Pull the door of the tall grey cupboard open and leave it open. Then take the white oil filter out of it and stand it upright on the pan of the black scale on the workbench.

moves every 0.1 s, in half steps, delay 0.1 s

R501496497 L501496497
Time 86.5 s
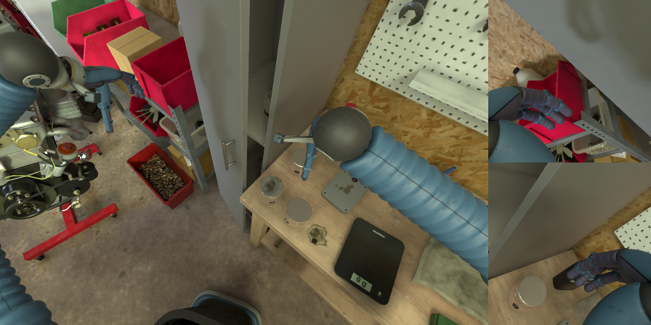C560 R543625330500600500533500594116t515473639i523611642m506611642r489611637e628609232 L418613358500600500467500406116t515527639i523389642m506389642r490388637e312625302

L511502496500498496500t500497501i500504500m500504500r500504500
L525510492500494489500t500494502i500507500m500507500r500507500
L542520488501488480500t500491502i500510500m500510500r500510500
L555528487500484472500t500490501i500510500m500510500r500510500
L562532484500482468500t500492503i500510500m500510500r500510500
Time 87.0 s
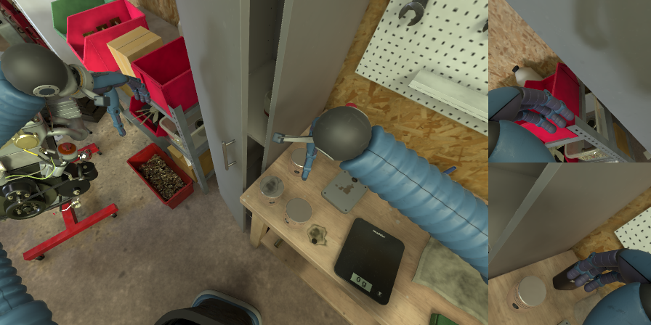C560 R543625330500600500533500594116t515473639i523611642m506611642r489611637e627609233 L427618357513599500475504403101t515516641i523401642m506400642r490400637e311628302

L564534483499482466500t500492501i500510500m500510500r500510500
L566536482499482466500t500489500i500510500m500510500r500510500
L566536482499482466500t500493498i500510500m500511500r500510500e496520501
R503498497 L566536482499482466500t499497499i500510500m500511500r500510500
L564536483499484464500t500497497i500511500m500511500r500511500
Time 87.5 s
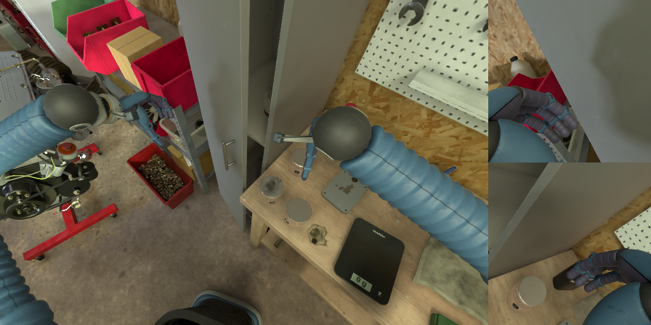C560 R543625330500600500533500594116t515473639i523611642m506611642r489611637e627609233 L446628353542590505493508401075t515508643i523417642m506418642r490417637e311633303

L564538483499484464500t500493500i500511500m500510500r500511500
L564538483499484466500t500492501i500510500m500505500r500510500
L564536481498484467500t500490502i500505500m500505500r500505500
L564538481497484465500t500489501i500503500m500504500r500503500
L562538484497484465500t500489501e521532522
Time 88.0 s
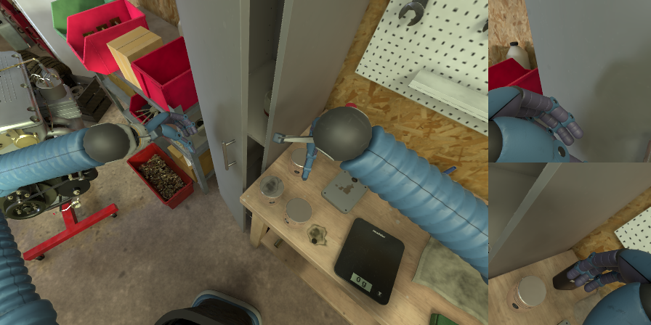C560 R543625330500600500533500594116t515473639i523611642m506611642r489611637e628609232 L464638350568573511510506401049t515494644i523430642m506429642r490430637e314641307

L561538485498486468500t500496501i500504500m500502500e529528525
L559534487498488473500t500485502i499509498m500505499
L558532488499490477500t500498500i500499500m501500500
L552530495500492483500t500494500i500500499m500501499
L544526498t500504499i501498501m500500501
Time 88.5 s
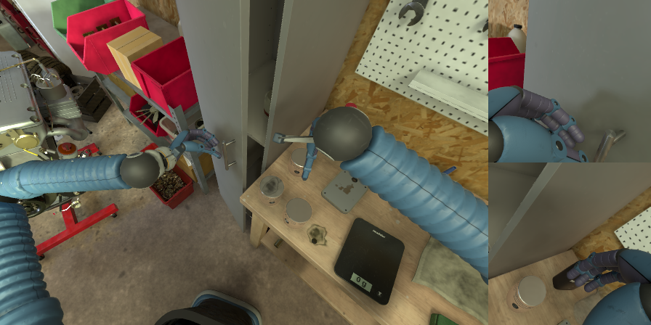C560 R543625330500600500533500594116t515473639i523611642m506611642r489611637e627609233 L480647348581556518521501402035t515483645i523434641m506432642r490430637e323649314

L539520500t500499500i500503501m500504501r500504500
L530516501499500498500t500497500i500503501m500504501r500505500
L520510501i500505500m500506500r500505500
Li500505500m500506500r500505500
L504498499t500502500i500505500m500506500r500505500
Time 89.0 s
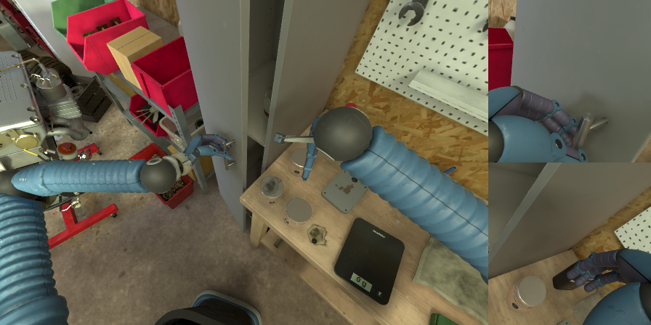C560 R543625330500600500533500594116t515473639i523611642m506611642r489611637e627609233 L486651349582554518522500402025t515480645i523440642m506440643r490437637e329652318

Li500505500m500506500r500505500
Li500505500m500506500r500505500
Lt500502500i500505500m500506500r500505500
Li500505500m500506500r500505500
L499492496i500506500m500506500r500505500
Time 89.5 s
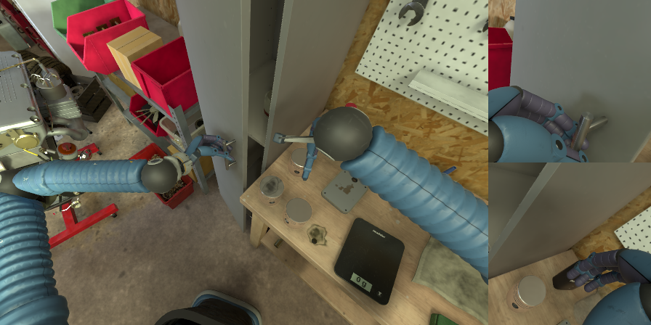C560 R543625330500600500533500594116t515473639i523611642m506611642r489611637e628609232 L486651349582554518522500402020t515483645i523448642m506449643r490445638e329652318

Lt500501499i500506500m500501499r499500500
Li500501499m500503498r500501499
L502494495t500490500i499504497m500506497r500503499
Lt501476500i497510494m499509496r501504499
Lt502463498i496516492m499512494r501505498
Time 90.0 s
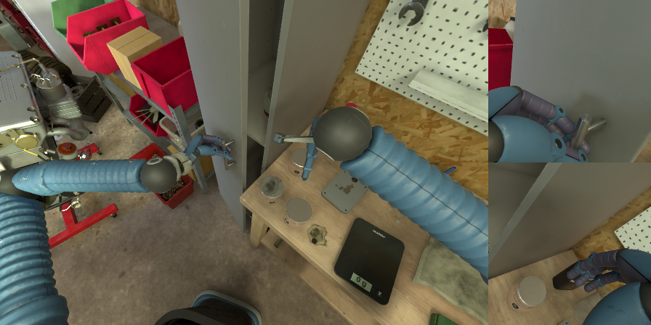C560 R543625330500600500533500594116t515473639i523611642m506611642r489611637e627609233 L486651349582554518522500402008t514478645i522457639m506452642r489445638e329652318

L499496496t503460496i497514493m499512494r501507497
L490496495500502500500m499512493r500507497e490492491
L480496493500508500500t504464493i498514493m499514493r500507497
L461496489498516501500
L443498486497522499500i498515492
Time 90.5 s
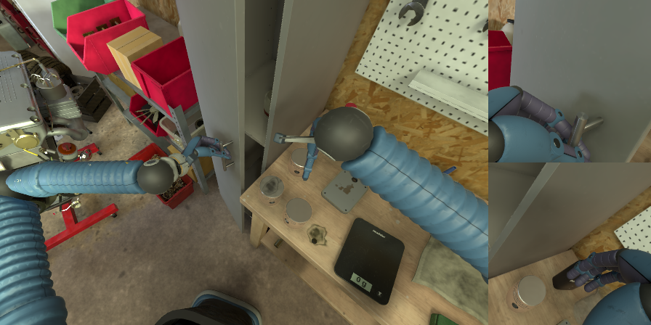C560 R543625330500600500533500594116t515473639i523611642m506611642r489611637e627609233 L483650347582555514516501401000t513469646i521460639m506455643r489444638e324651314

L418498483497528499500m499514493r501507497
L401498483498536501500t505465492m499513493
L389498490496540501500
L385498498496540500500m498511493r501506498
L389498507497538499500i497513493
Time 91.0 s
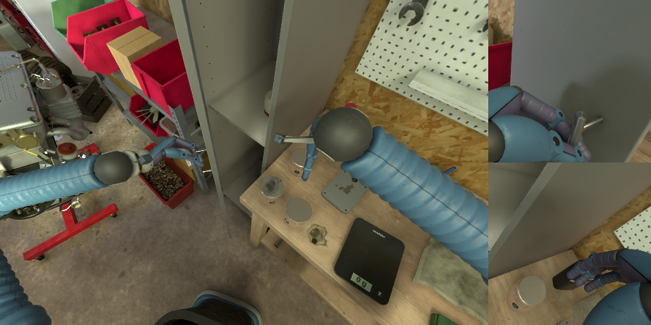C560 R543625329500600500533500594116t515473639i523611642m506611642r489611637e628609232 L459651341582556488485501401000t512471645i520461639m507456643r489443638e297648287

L394498516497536499500
L398498525497534499500t506463494i497511494
L398498532498534501500m500513492
L398498540498534501500i496511493
L397498549496536501500
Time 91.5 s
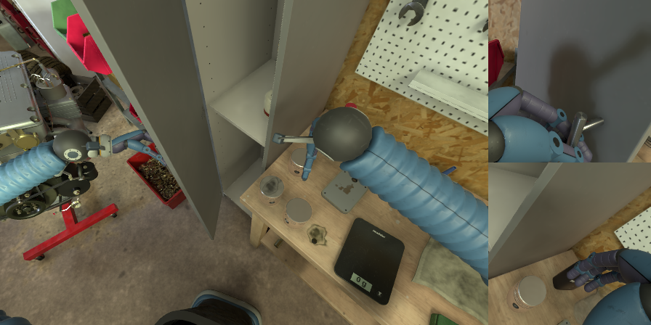C560 R543625330500600500533500594116t515473639i523611642m506611642r489611637e627609233 L431650344575555464456501410000t512470646i520462639m508458642r490443638e286646269

L398498557496536500500i497513493m497510494r500506497
L401498565497536499500t506464493i498513492
R501498497 L408498573498534501500
L415498579498532501500i496512493e533512562
L422498585499532503500e541510572
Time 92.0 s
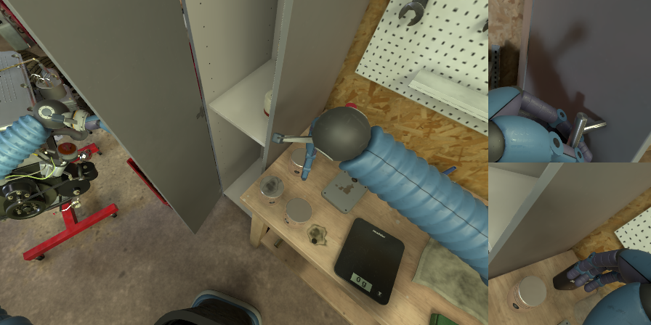C560 R542625330500600500533500594116t515473639i523611642m506611642r489611637e628609233 L404650359562554443432501427000t511470646i521462638m507458642r490443638e289648274

L429498592499530503500
L441498590499528503500i496511493
L453498583501524502500
L469498568501520502500
L481498550499514503500
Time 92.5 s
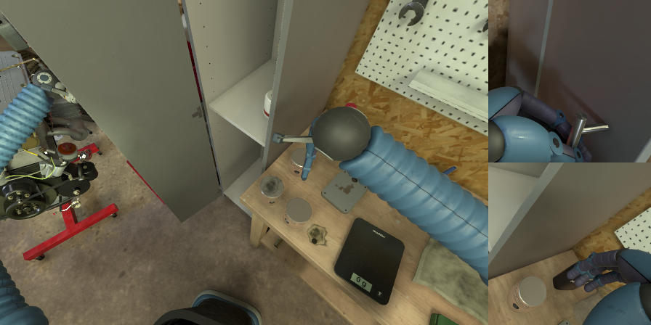C560 R543625330500600500533500594116t515473639i523611642m506611642r489611637e628609232 L387650380548554431417501444000t510470646i520462639m507459642r490443638e302651293

L495498530499510503500t504482498i499507496m499505497r500503499
L503500512t501500500i501500500m500501500r500501500
Lt501500500m500499500r500499500
Lt500499500i500499500
Lt500497500i499499500m500498499r500498500
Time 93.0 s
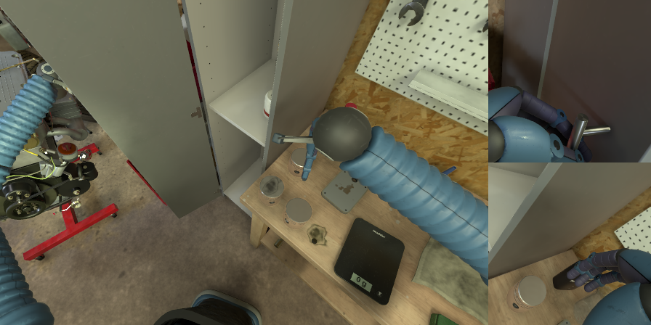C560 R543625329500600500533500594116t515473639i523611642m506611642r489611637e628609232 L386650385545554429415500447002t510476646i521461639m508457643r489442638e306651298

L504498499t500496500i499498500r500498500
R501498497 Lt501499500i500494500m500495499r500495500
L504498499t503506500i501483502m500488500r500493500
R503496497 Lt504513499i502479503m499479500r500491500
Lt505514498i502483502m498481499
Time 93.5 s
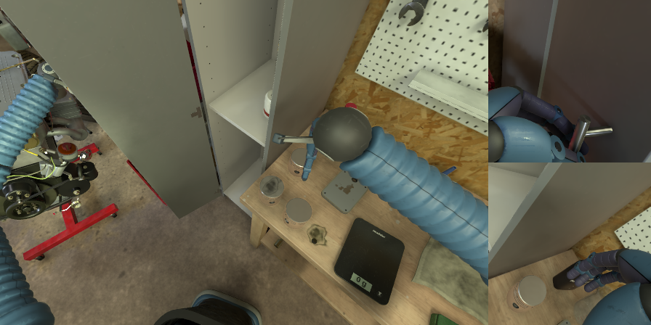C560 R543625330500600500533500594116t515473639i523611642m506611642r489611637e628609232 L386651385544554429415500447025t513484646i521444641m507442642r489433638e306651298

Lt503509498m499491500r500498499
Lt500500499m500500501r500501499
Lt499496500i500499501m500502501r500502500
R501498497 Lt499496500r500503500
Lt500497500
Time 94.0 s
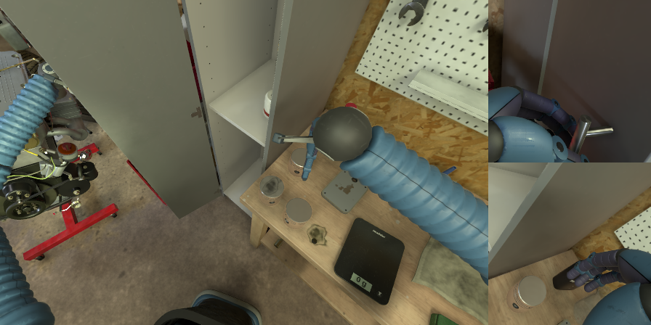C560 R543625330500600500533500594116t515473639i523611642m506611642r489611637e628609232 L386651385544554429415500447038t515488644i523435642m506435642r489433637e306651298

Lt500498500
Lt500498500
L501496497t500498500
Lt500498500
hold
hold
Lt500499500
hold
L503496497t499498500
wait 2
L495496510500492500500
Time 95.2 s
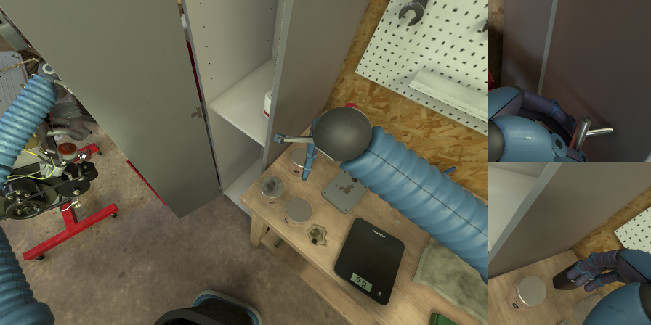C560 R543625330500600500533500594116t515473639i523611642m506611642r489611637e628609232 L386651385544554429415500447033t514484644i523435642m506435642r489434637e306651298

L485496523501482497500
L471494529501474497500t500498500e487496484
L458494525501468497500e476494471
L449492507501462497500e457494446
L443494482500460500500t500502500i500498500m500499500r500499500e441494420
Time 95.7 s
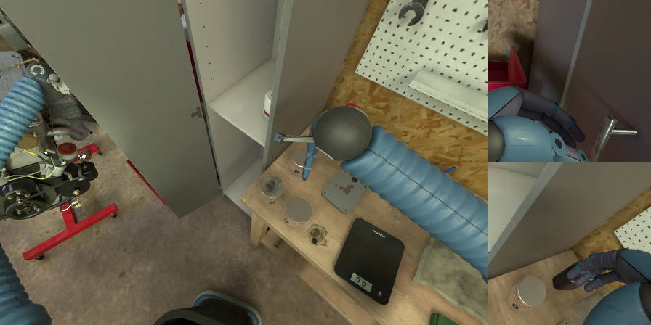C560 R543625330500600500533500594116t515473639i523611642m506611642r489611637e628609232 L378651392561554442431502428031t514482644i523435643m506435642r489434637e299650290

L442486445501462502500t500506500i500495500m500496500r500495500e427484391
L446486418499464503500t500509500i500492500m500492500r500492500
L458480398500466504500t501510499i500490500m500490500r500490500
L471480389500468504500t501510499i500490500m500490500r500490500e437468357
L489480386500472504500t500511499i500490500m500490500r500490500e452472362
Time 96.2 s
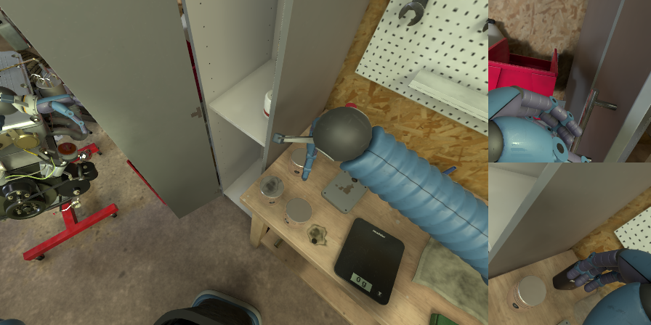C560 R543625329500600500533500594116t515473639i523611642m506611642r489611637e628609232 L367647372575556464457500410056t515494644i523423643m506423642r489422637e280642255

L505482386498474505500t500511498i500490500m500490500r500490500e464474370
L526480391498476507500t500511498i500489500m500489500r500489500
L543478397498478507500t500510500i500489499m500489499r500489500
L564476412497480510500t500510500i500490500m500490500r500490500
L582474429496482510500t500508500i500490500m500490500r500490500
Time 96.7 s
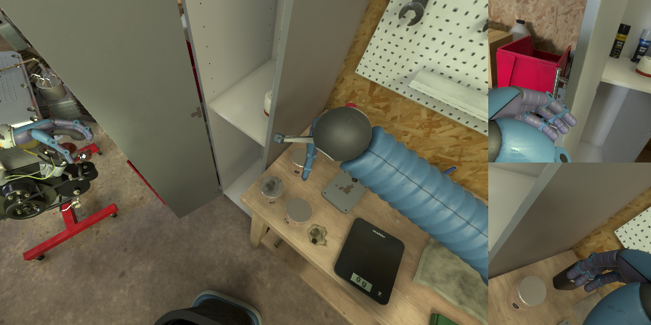C560 R543625329500600500533500594116t515473639i523611642m506611642r489611637e628609232 L375643346578560481479496402090t515511643i523405642m506405642r489405637e274635225

L600478454497486508500t500512498i500490500m500490500r500490500
L608484474497490508500t500511497i500490500m500490500r500490500
L610490495498492505500t500510497i500491500m500490500r500491500e509512578
L609496509501492502500t500506498
L608502522501492497500
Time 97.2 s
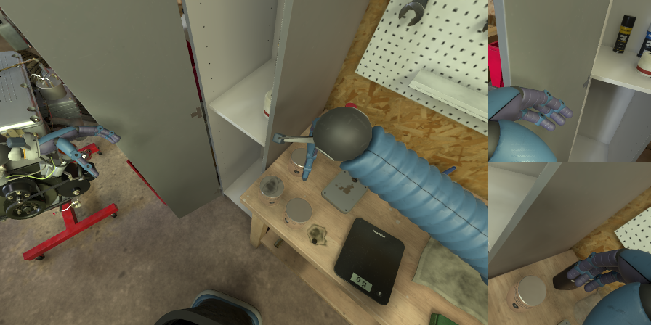C560 R543625330500600500533500594116t515473639i523611642m506611642r489611637e628609233 L402641341575565488489493401116t515526639i523390643m506389642r489389638e276634238

L605508532502494495500
L602512539503494492500
L597514545505494491500
L596514548505496490500
L596516548505496490500
